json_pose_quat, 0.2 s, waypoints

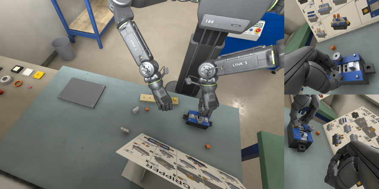R 525 -160 79, 13 18 -97, 69 69 22, 0, tips 15 34 90, 17 43 91, 6 36 58, -9 35 51, -18 34 47. L 488 0 68, 2 0 -100, -87 -49 -1, 14, tips 12 -24 105, 21 -51 106, 5 -52 105, -8 -36 47, -18 -35 43. Base. Camera 855 -162 677, -52 -17 -84, -30 95 -1
{"right": {"position": [0.525, -0.160, 0.079], "rotation": [0.025, 0.376, 0.920, 0.109], "gripper": 0.000, "thumb": [0.015, 0.034, 0.090], "index": [0.017, 0.043, 0.091], "middle": [0.006, 0.036, 0.058], "ring": [-0.009, 0.035, 0.051], "little": [-0.018, 0.034, 0.047]}, "left": {"position": [0.488, 0.000, 0.068], "rotation": [0.003, -0.864, 0.503, -0.007], "gripper": 0.014, "thumb": [0.012, -0.024, 0.105], "index": [0.021, -0.051, 0.106], "middle": [0.005, -0.052, 0.105], "ring": [-0.008, -0.036, 0.047], "little": [-0.018, -0.035, 0.043]}, "base": [0.000, 0.000, 0.000]}

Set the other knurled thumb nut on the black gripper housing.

{"right": {"thumb": [0.014, 0.035, 0.089], "index": [0.017, 0.042, 0.090]}, "left": {"gripper": 0.013, "index": [0.021, -0.052, 0.106], "little": [-0.018, -0.035, 0.044]}}
